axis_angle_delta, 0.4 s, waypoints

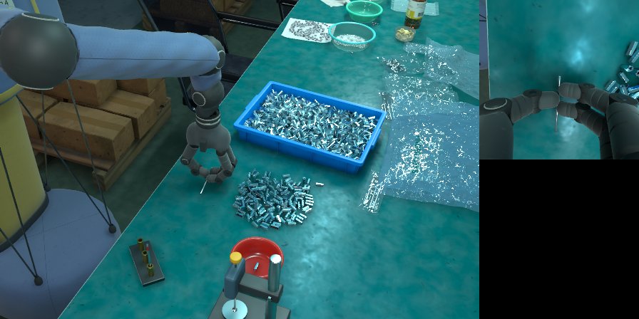R 720 -62 25, 0 0 -100, 99 12 0, 0, tips 0 -11 159, 15 8 160, -15 8 160. Camera 1170 -1036 978, -27 72 -64, 93 37 2

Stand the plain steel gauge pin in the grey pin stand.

position: -0.2 -1.3 2.8; rotation: 0.54 -0.56 -0.63 6.5; thumb: 0.0 0.2 -0.2; index: 0.0 -0.2 -0.1; middle: 0.0 -0.3 -0.1
